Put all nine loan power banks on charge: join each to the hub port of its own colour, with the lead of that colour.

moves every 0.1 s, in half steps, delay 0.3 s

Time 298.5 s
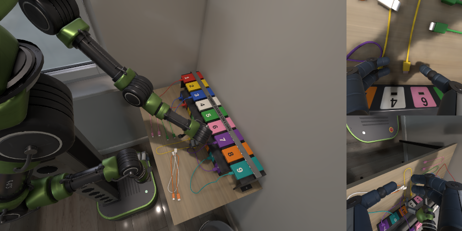C555 R469698318504581558471445579025t500478629i512520630m488520631e382632267 L525722365497600509463491592049t500534633i512468633m488468633e460630372

L497486505495500497500t500495500i500505500m500505500
L497486505493500498500t500498499i500501499m500502499
L495486506493500498500t500496499i500503499m500503499
L495486506493500498500t500499500i500501500m500501500
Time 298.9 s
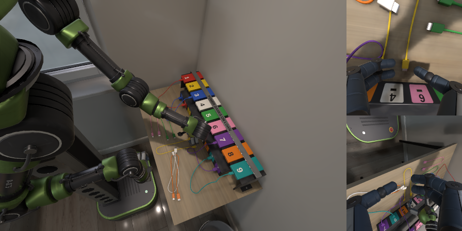C555 R469698318504581558471445579025t500478629i512520630m488520631e382632267 L525719366498600505463495593031t500525630i512477631m488477631e456635374

L497488503t500497499i500502499m500502499
Lt500499500i500500501m500501500
Lt500500501
Lm500500501
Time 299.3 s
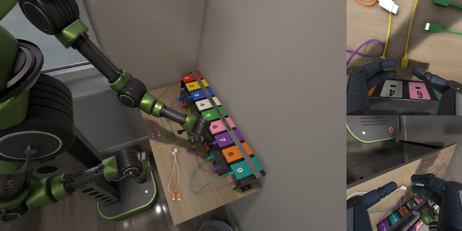C555 R469698318504581558471445579025t500478629i512520630m488520631e382632267 L524717366500600501463499593026t500522629i512479630m488479630e453637377

hold
L498502501
L498514501499502498500
L498528501
L498536501
